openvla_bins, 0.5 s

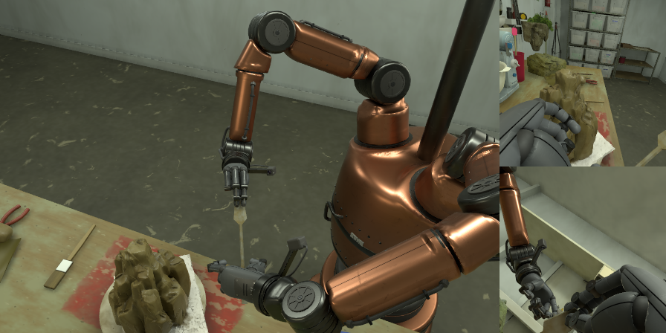R -20 75 905, 2 87 -49, -6 -48 -87, 0, tips 12 36 103, 20 44 105, 6 45 105, -8 36 47. L -21 173 790, -1 -13 99, 100 -3 1, 26, tips 14 -13 90, 13 -66 91, 5 -37 62, -8 -34 55. Camera 1790, -1 -74 -67

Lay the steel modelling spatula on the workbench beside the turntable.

119 107 143 112 156 125 0 128 128 128 128 128 128 128 128 128 128 128 128 128 128 128 128 128 128 82 128 128 128 128 128 128 128 128 128 128 128 128
